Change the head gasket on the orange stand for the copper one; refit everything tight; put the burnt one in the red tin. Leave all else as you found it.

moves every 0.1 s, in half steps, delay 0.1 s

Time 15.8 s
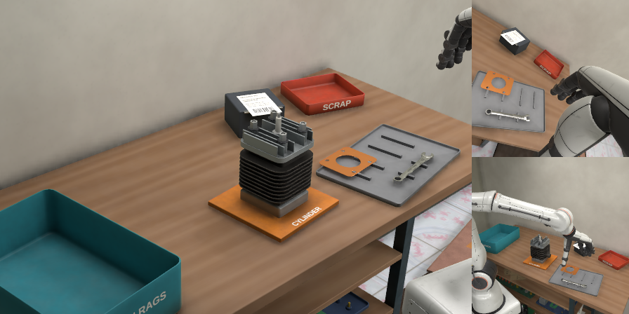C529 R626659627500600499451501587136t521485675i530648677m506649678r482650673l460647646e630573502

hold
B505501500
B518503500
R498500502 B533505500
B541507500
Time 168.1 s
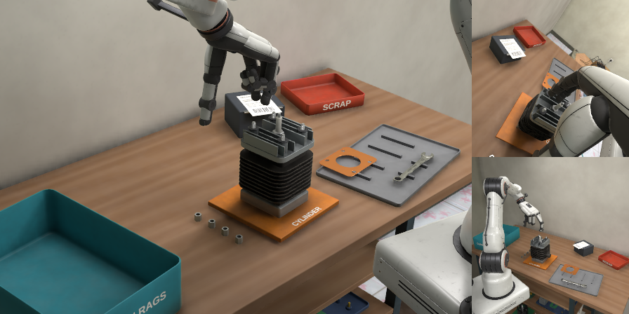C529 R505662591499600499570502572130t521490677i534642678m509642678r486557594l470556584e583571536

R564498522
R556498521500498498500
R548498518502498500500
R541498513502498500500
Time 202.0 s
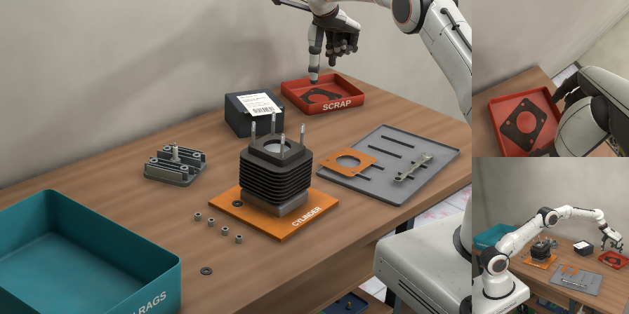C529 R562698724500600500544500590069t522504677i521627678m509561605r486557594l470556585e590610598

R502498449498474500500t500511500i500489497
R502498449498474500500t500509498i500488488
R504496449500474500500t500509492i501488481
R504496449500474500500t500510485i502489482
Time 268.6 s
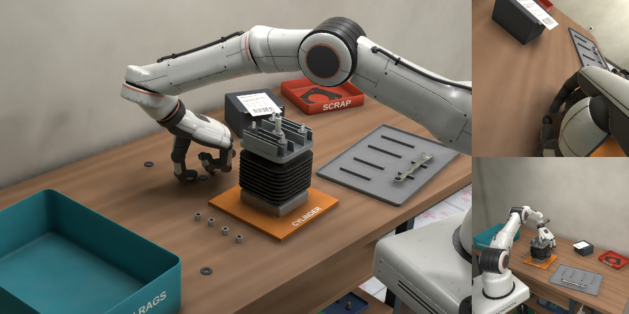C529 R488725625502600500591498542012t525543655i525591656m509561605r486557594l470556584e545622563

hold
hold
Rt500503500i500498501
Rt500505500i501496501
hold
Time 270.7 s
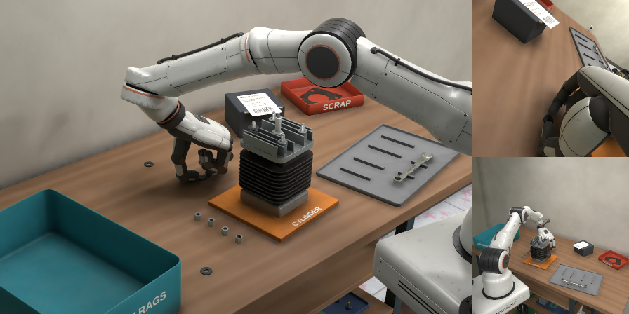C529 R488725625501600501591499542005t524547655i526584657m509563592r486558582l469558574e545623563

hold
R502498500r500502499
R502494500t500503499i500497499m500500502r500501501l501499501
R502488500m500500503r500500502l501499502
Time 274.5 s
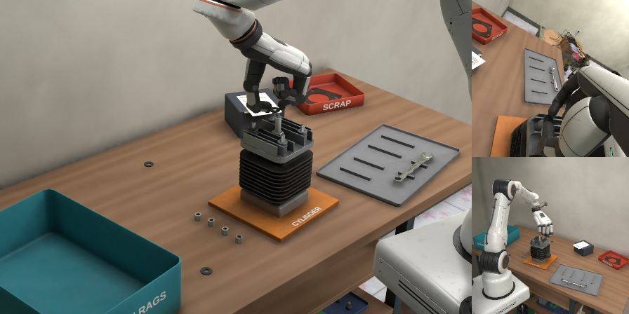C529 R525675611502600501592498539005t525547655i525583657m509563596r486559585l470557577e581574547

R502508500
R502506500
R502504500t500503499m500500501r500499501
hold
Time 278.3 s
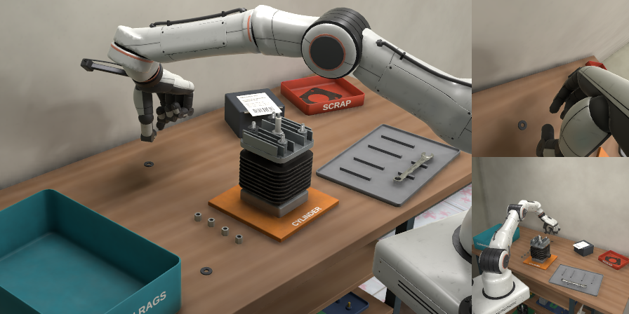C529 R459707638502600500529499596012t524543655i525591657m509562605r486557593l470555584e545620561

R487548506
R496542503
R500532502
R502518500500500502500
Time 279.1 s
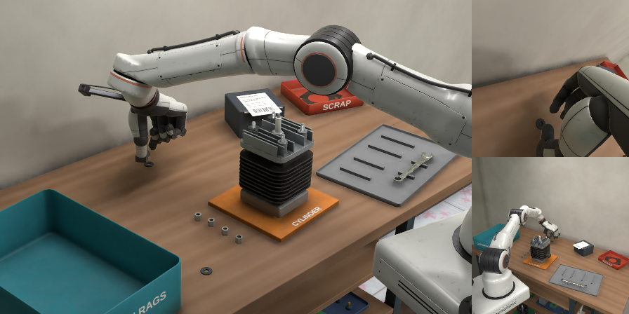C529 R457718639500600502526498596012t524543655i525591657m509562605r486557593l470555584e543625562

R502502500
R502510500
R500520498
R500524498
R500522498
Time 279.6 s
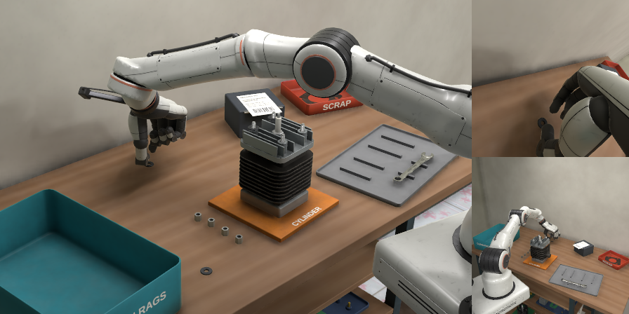C529 R457720639500600502527498596012t524543655i525591657m509562605r486557593l470555584e543627562

R502516500
R502510500
R502506500
hold
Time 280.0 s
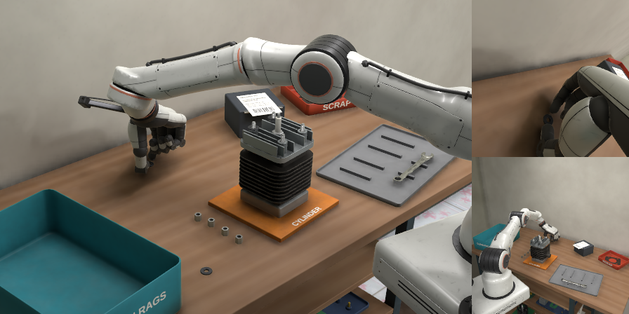C529 R457725639500600502527498596012t524543655i525591657m509562605r486557593l470555584e542630562

hold
Rt500500499
Rt500505499i501495500
hold
Rt500504500i500495500
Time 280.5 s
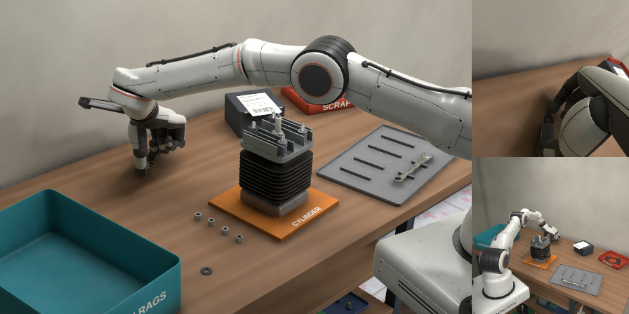C529 R456725639500600502527498596008t524545654i525588657m509562605r486557593l470555584e542630562

Rt500502500i500495500
Rt500502500i500495500
Rt500502500i501495500
Rt500499499i500499499
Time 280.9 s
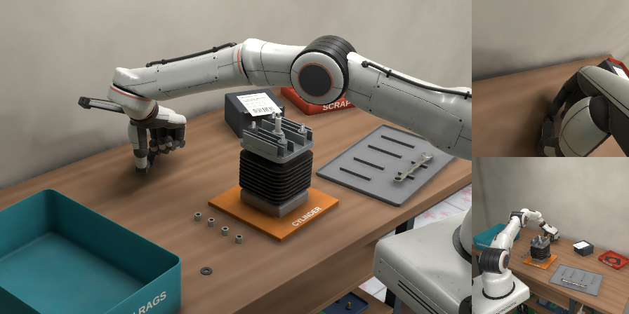C529 R456725639500600502527498596004t524548655i525584657m509562605r486557593l470555584e542630562

Rt500502498i500497498m500500497r499500497l500501498
Rm500500495r499500496l501500496
Rt501504499i501496499r500500496l501501496
Rm500500495r500500496l501501496
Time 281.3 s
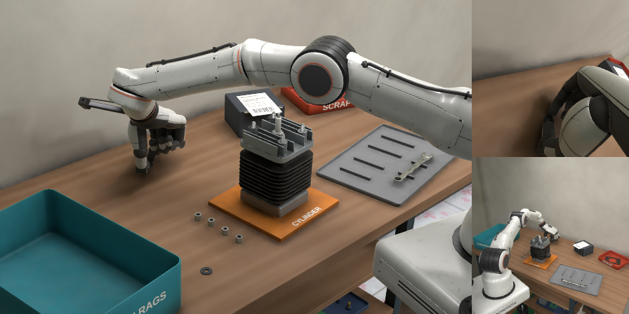C529 R456725639500600502527498596004t524547654i525583656m509562601r486557590l470556582e542630562

Rm500500496r500501496l501501496
Rm500500496r500501496
Rm500500496r500501496l500501497
Rm500500496r500501496l500501497
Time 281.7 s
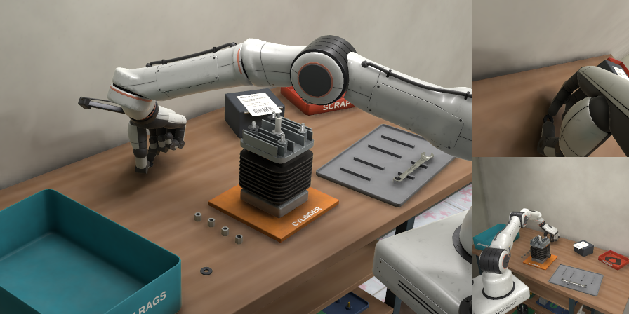C529 R456725639500600502527498596004t525547655i526583657m509562596r486558585l470557577e542630562

hold
Rm500501497r499502498l500501498
hold
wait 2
R502496500
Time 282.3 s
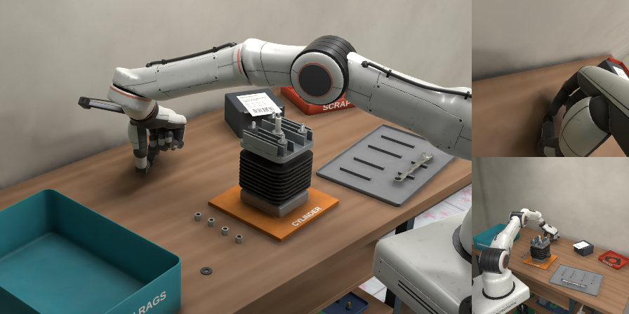C529 R456725639500600502527498596004t525547655i526583657m509563591r486560582l469559574e542630562

R502488500
R504480499
R504464499
R506452497
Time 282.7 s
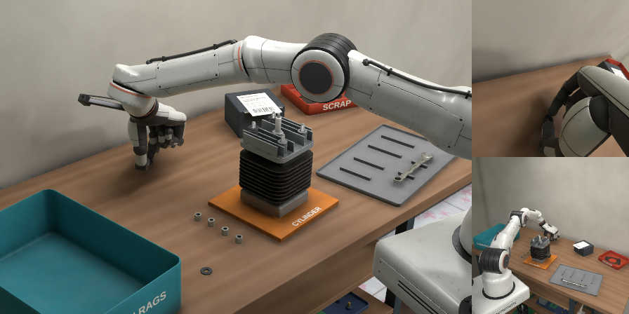C529 R456721639500600502527498596004t525547655i526583657m509563591r486560582l469559574e543628562

R513440494
R523430490
R536424484
R549424478500502498500
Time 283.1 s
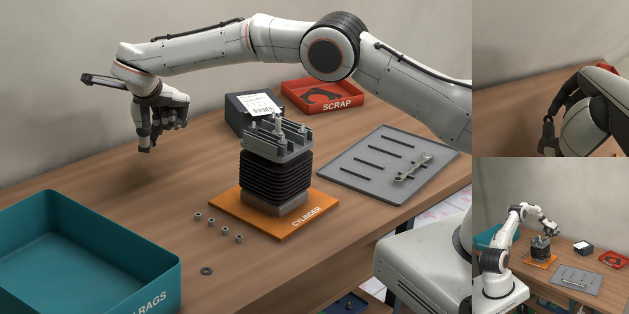C529 R461707637500600502526498596004t525547655i526583657m509563591r486560582l469559574e547614560

R560426472
R568426468498504498500
R571426466
R572426468
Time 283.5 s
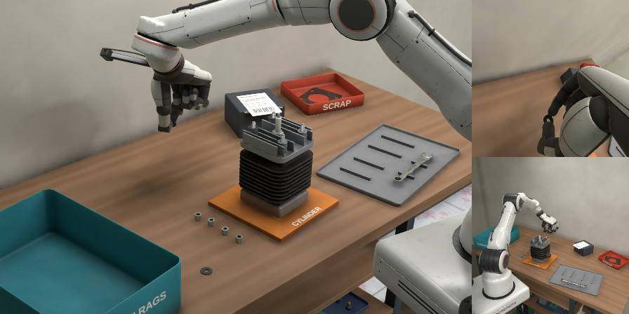C529 R472694631500600502528499596004t525547655i526583657m509563591r486560582l469559574e555598556

R572428468500502498500
R571428466500504498500
R571432466
R573438465
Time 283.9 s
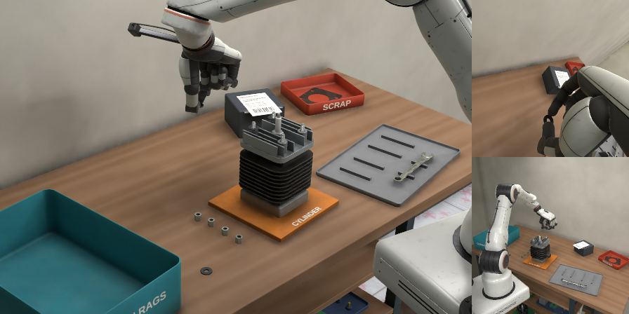C529 R489676623499600502530498595004t525547655i526583657m509563591r486560582l469559574e574578547

R579452462497504496500
R584464459
R590480456500504498500
R592490456
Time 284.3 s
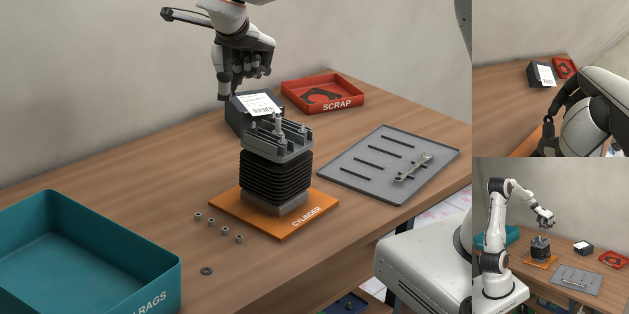C529 R507669615499600502532498595004t525547655i526583657m509563591r486560582l469559574e590568540

R594498454
R594498454498504498500
R594500454
R586502457
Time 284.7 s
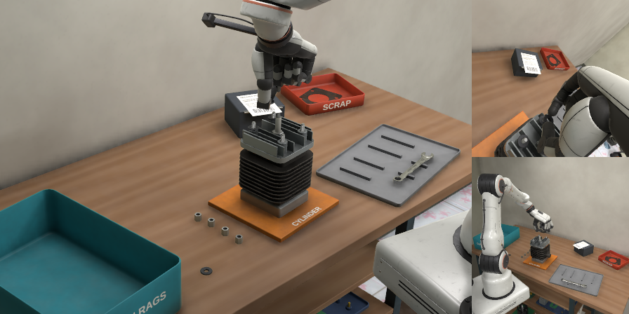C529 R527669605499600502534499594004t525547655i526583657m509563591r486560582l469559574e607563531

R571510466499502496500
R555516475
R534520484
R517520491
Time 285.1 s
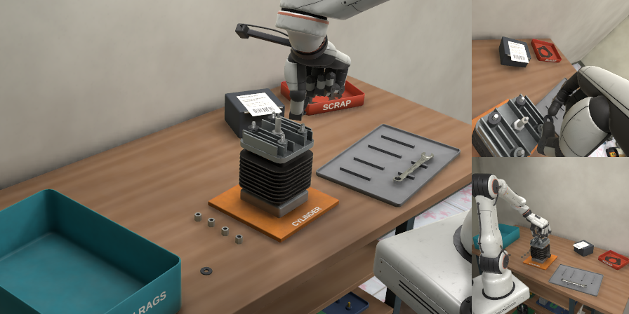C529 R538671599500600502534498594004t525547655i526583657m509563591r486560582l469559574e616562527

R506516497
R502510500
hold
hold
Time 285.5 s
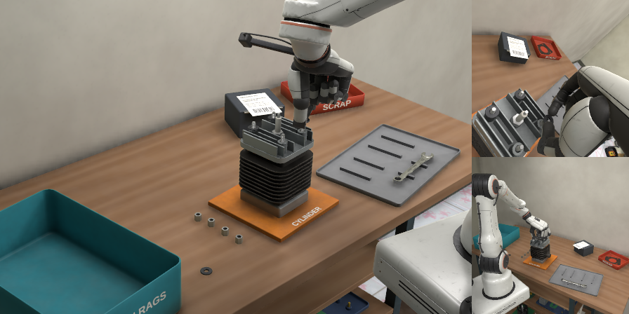C529 R539674599501600502534498594004t525547655i526583657m509563591r486560582l469559574e616562527

hold
R502502502
R502504502
R502506502
R502506500
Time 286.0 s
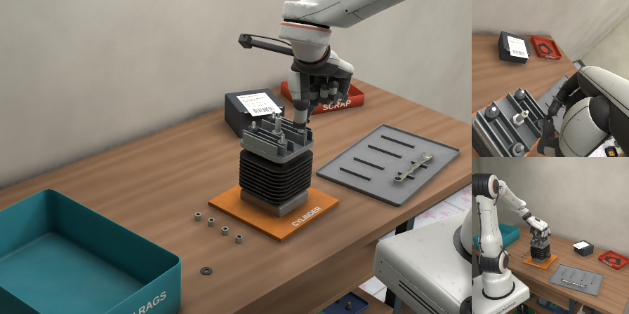C529 R539675599501600502534498594004t525547655i526583657m509563591r486560582l469559574e615562528

R502508500
R500508500
R500508500
R502504500
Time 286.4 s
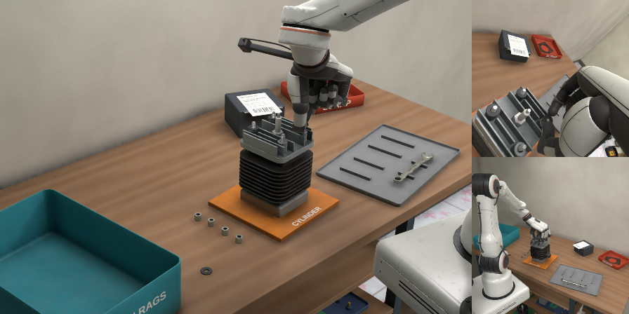C529 R539677599501600502534498594004t525547655i526583657m509563591r486560582l469559574e614562528

hold
hold
R502500500t501507497i500494497m500500501l501499501
R502504500t502514494i502488494m500500502r500500501
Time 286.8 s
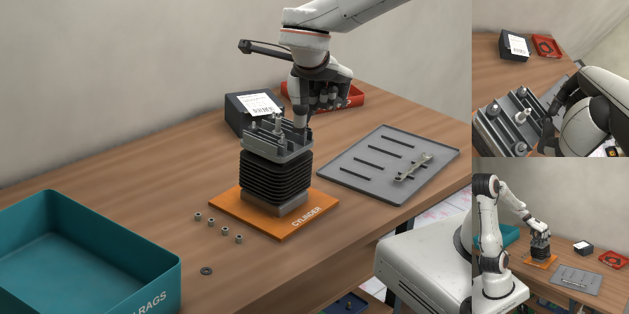C529 R539677599501600502534498594004t525547655i526583657m509563591r486560582l469559574e614562528

R502506500t503521490i504481489m500500501
R500508502t502518492i503484491r500500499
R502506502t501506497i500494497m500500499r500500499
R500506500t501499500i497500500l500500499
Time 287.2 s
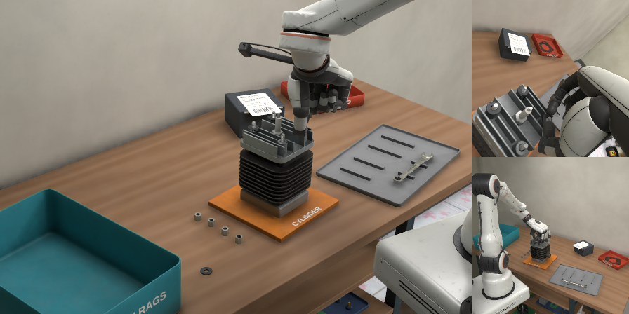C529 R539679599501600502534498594004t525548655i526583657m509563592r486560582l470558575e613562529

Rt500498500i499501500
Rt500497500i499503500
Rt500496500i499504500m500500501r500500501l500500501
R502496502t500496500i499507500m500499506r500499503l500500504
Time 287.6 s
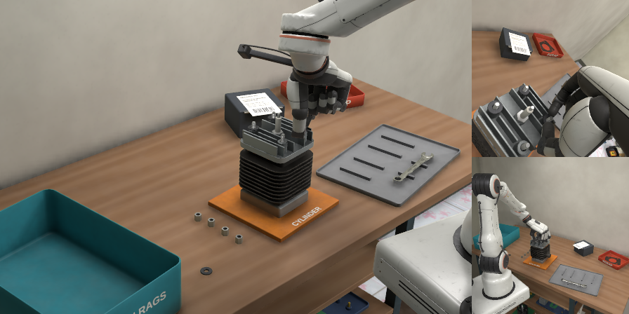C529 R539680599501600502534498594008t525545655i525585657m509563592r486559582l469558574e613562529

R502488502m500500508l500499505
R502480500t500499500m500500509r500498508l500499503
R501468496m500500507l502497505
R497458492m500499505r500499506
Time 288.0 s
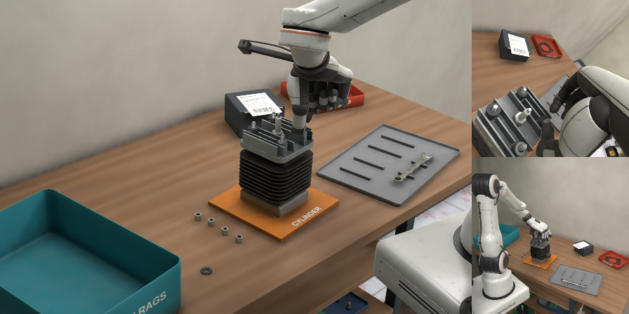C529 R539676599500600502534498594013t525543655i524591657m509562602r486557590l469556579e615562528

R484460478m500500503r500500503l501498504
R469468461m500500502r500500503l500500502
R452482441l500501502
R441492425
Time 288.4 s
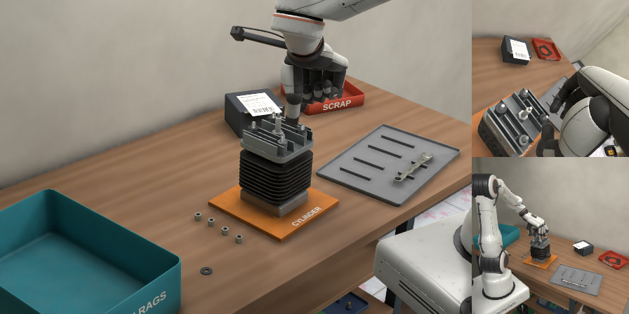C529 R533669590500600502535498594012t525543655i524591657m509562605r486557594l470555584e615562527

R436500420498498500500
R433502418
R436510420496498501500
R440522423
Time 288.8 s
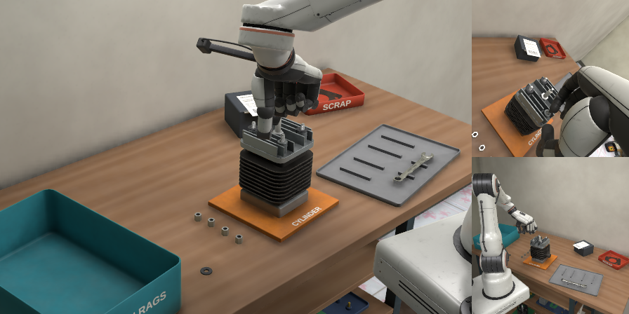C529 R520669575501600503534497594012t525543655i524591657m509562605r486557594l470555584e608563527

R446542430
R451558437
R454574441498498500500
R456580445
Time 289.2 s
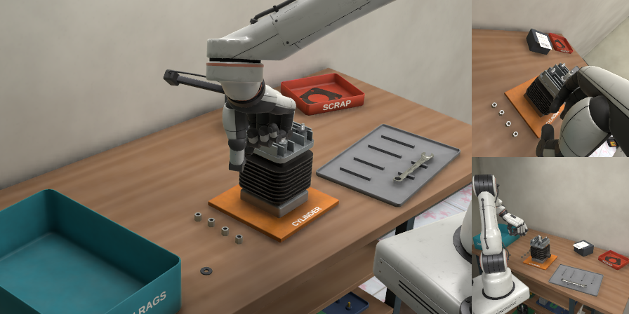C529 R507681559501600503533497594012t525543655i524591657m509562605r486557594l470555584e590567525

R456582445496498503500
R458580446496498503500
R459580448
R464578453498498502500
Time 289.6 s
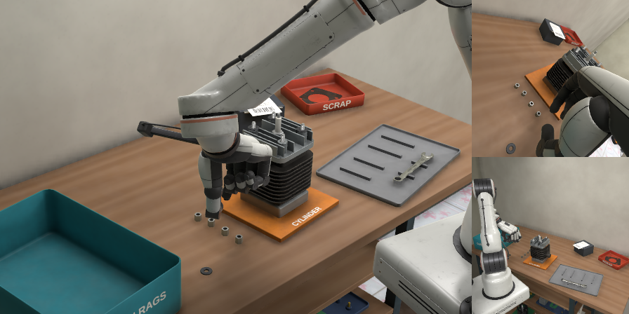C529 R499696549501600502532498595012t525543655i524591657m509562605r486557594l470555584e579572522

R472572464
R482564477
R492556489
R500546498
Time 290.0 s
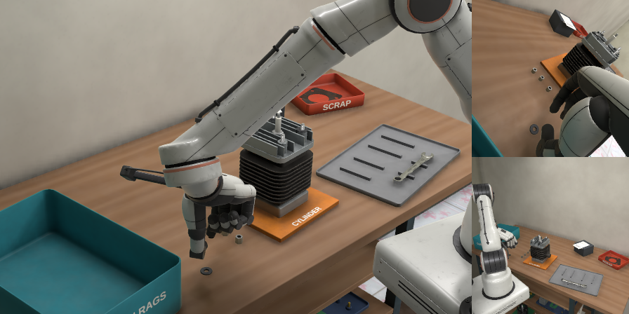C529 R493711542501600502532498595012t525543655i524591657m509562605r486557594l470555584e566580518

R502532500
R502520500
hold
hold
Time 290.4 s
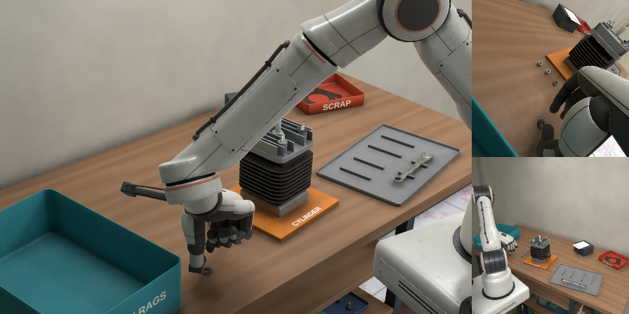C529 R493717541500600502532498595012t525543655i524591657m509562605r486557594l470555584e562584517

hold
R502504502
R502512500
R502520500
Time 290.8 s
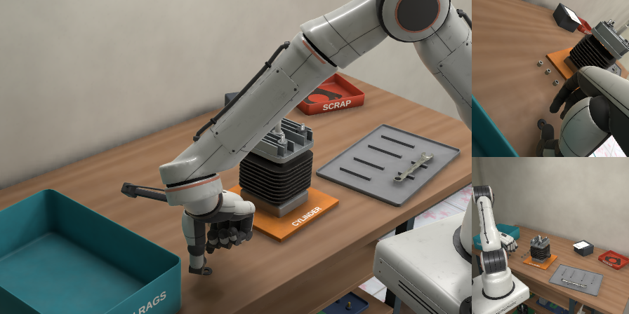C529 R493718542500600501532499595012t525543655i524591657m509562605r486557594l470555584e562584518

R502524500
R502522500
R502518500
R502512500
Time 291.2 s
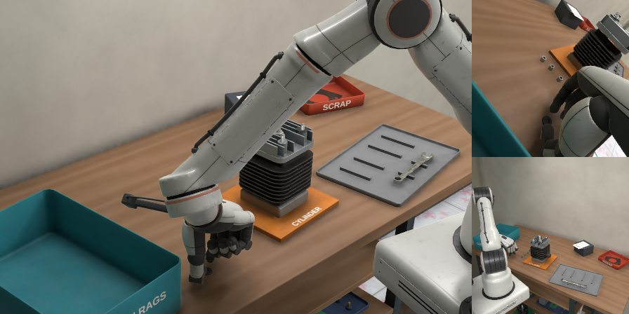C529 R493723541500600501532499595012t525543655i524591657m509562605r486557594l470555584e560586517

R502508500
hold
hold
Rt500503500i501497500
Rt500505500i501494500
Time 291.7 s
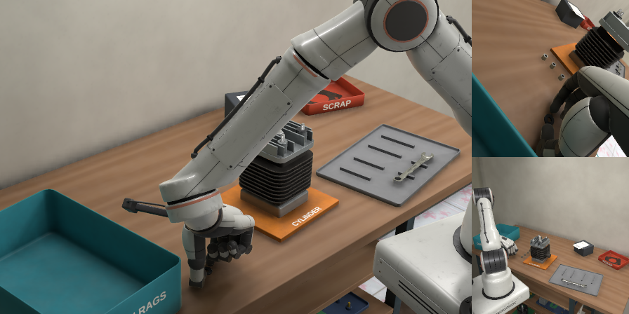C529 R493725541500600501532498595012t525543655i524591657m509562605r486557594l470555584e559587517

R500500500
Ri500495500
Rt499502500i500495500
Ri500495500
